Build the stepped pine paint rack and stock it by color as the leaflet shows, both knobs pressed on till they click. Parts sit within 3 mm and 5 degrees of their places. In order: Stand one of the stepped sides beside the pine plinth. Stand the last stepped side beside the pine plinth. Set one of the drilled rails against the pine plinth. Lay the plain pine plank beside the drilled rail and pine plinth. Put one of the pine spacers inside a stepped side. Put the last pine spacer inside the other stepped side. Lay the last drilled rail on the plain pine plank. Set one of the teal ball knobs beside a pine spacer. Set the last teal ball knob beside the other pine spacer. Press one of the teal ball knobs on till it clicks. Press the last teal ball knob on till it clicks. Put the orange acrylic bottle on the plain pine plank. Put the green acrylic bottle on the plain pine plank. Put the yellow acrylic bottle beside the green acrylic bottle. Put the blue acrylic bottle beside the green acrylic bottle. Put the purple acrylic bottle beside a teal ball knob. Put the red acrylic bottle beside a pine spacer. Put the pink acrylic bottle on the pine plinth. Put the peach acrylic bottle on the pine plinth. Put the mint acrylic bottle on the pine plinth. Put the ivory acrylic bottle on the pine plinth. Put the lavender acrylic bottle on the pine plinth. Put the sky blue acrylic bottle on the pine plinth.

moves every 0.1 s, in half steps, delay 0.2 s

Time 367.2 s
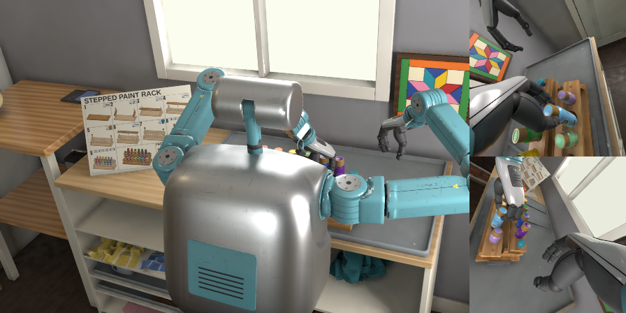C532 R591711576500600500456500590040t515519624i524574625m507575626e622688491 L538728578484599506405487472021t515472624i524436625m506437625e465666612

hold
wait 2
L504508500503502501500
L509514500504502500500
L510516498504500498500
L509514496
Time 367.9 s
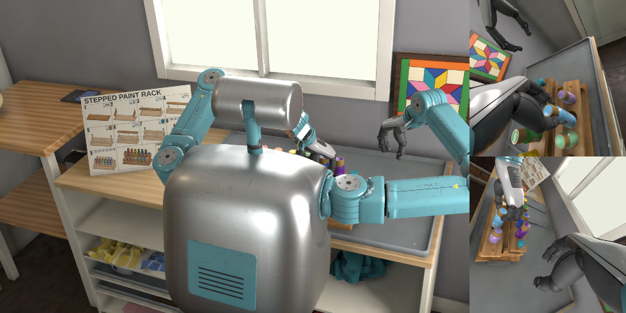C532 R591711576500600500456500590040t515519624i524574625m507575626e622688491 L538729578484598508405487472021t515473624i524436625m506437625e465666612

L507512497
L504512498498500496500
L495514502495500489500
L487518506493500485500
L484524507493500485500
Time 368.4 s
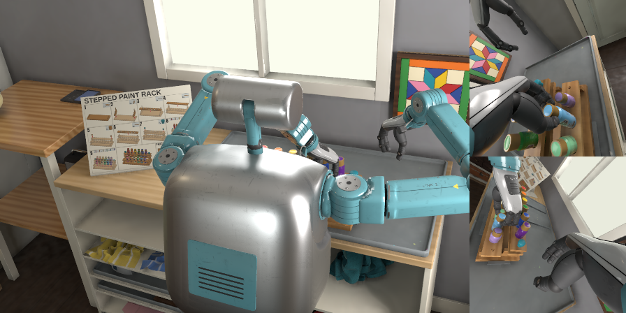C532 R591711576500600500456500590040t515519624i524574625m507575626e622688491 L540733577487599508405490472021t515473624i524436625m506437625e467668612

L487530506494500487500e471526519
L489530505495500489500e478524514
L491526504496500491500t500493499i500502500m500505498
L494516505498500495500t500498500i500501500m500502500
Lt500501500i500499500m500499500
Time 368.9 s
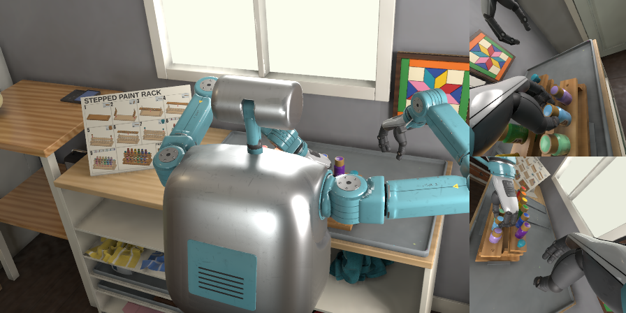C532 R591711576500600500456500590040t515519624i524574625m507575626e622688491 L537740579499600503404500472021t515473624i524436625m506437625e460675617

L500498500t500501500
L500494500t500501500i500498500m500498500
L500478500t500502500i500497500m500497500
L500460500t500504500i500496500m500496500
L496450502
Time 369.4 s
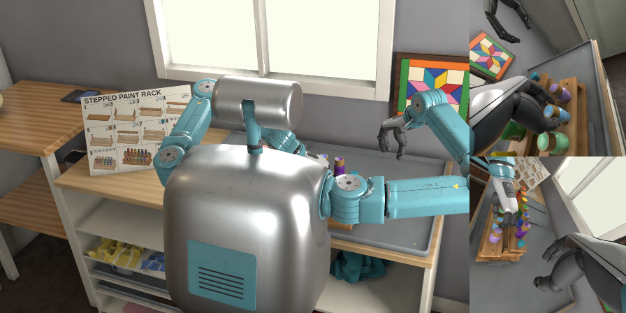C532 R591711576500600500456500590040t515519624i524574625m507575626e622688491 L537740579500600502404501472025t514475624i524435625m506435625e458677618

L489448505t500501500i500498500m500497500
L471444513500498500500t501503500i500495500m500494500e458464499
L452440524498496501500i500495500e435462501
Re500498500 L434440534498494501500m501496500e411470503
L421444544498492501500e397482500
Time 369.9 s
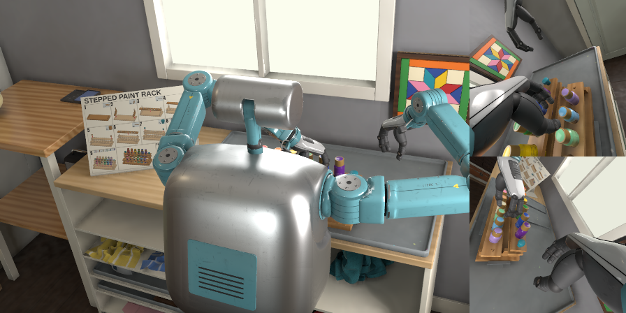C532 R591711576500600500456500590040t515519624i524574625m507575626e622688491 L533726581501600502404501471036t515479624i524429625m506428625e453669618

L414454554498490501500e383494498
L412466559498488501500e384504491
L410480564500488500500e383518484
L409488567501486502500e385522477
L410496569499484503500
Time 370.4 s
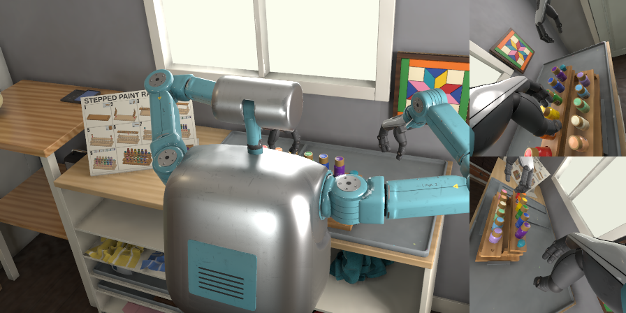C532 R591711576500600500456500590040t515519624i524574625m507575626e622688491 L511714594501600501407501463040t515480624i524426625m507426625e425665617

L413498570499484503500
L413500570498484501500
L414498572500484500500
L414496572501484502500
L416494571499482503500
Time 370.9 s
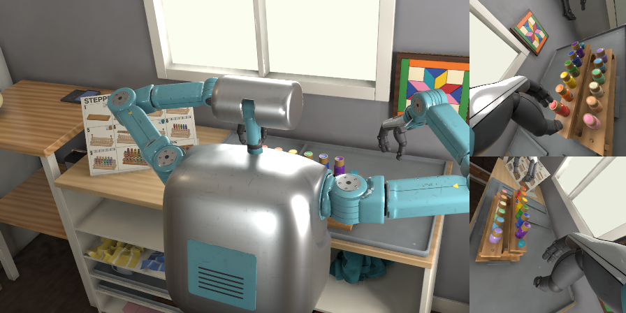C532 R591711576500600500456500590040t515519624i524574625m507575626e622688491 L488713612501600500413501451040t515480624i524426625m507426625e396675609

L418492567498482501500
L425492562500484500500
L444494547501486502500
L464496532501486502500
L483498516
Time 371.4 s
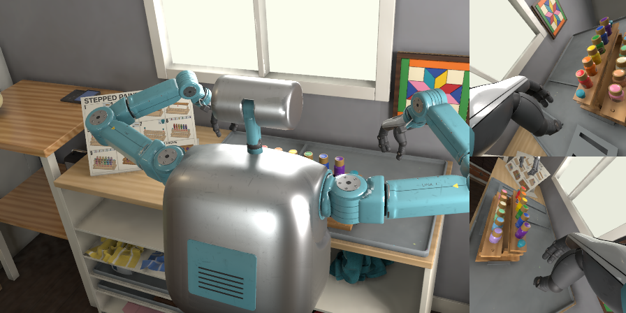C532 R591711576500600500456500590040t515519624i524574625m507575626e622688491 L466711629501600499421500438040t515480624i524426625m507426625e380683597

hold
hold
hold
hold
hold
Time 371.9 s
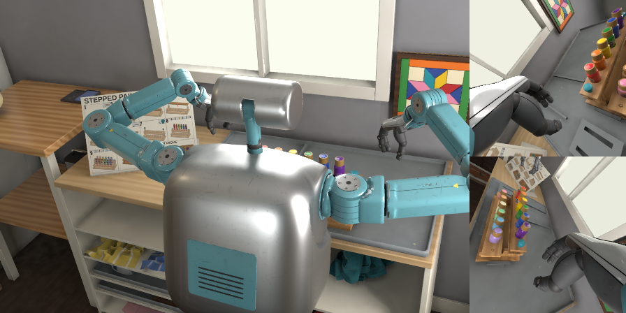C532 R591711576500600500456500590040t515519624i524574625m507575626e622688491 L463711632500600500424500435040t515480624i524426625m507426625e378684595

hold
hold
hold
hold
hold
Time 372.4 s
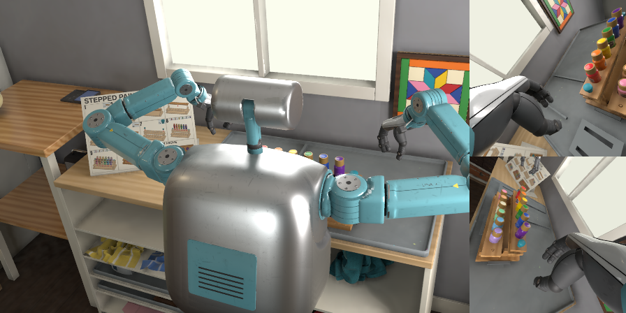C532 R591711576500600500456500590040t515519624i524574625m507575626e622688491 L463711632500600500424500435040t515480624i524426625m507426625e378684595

done
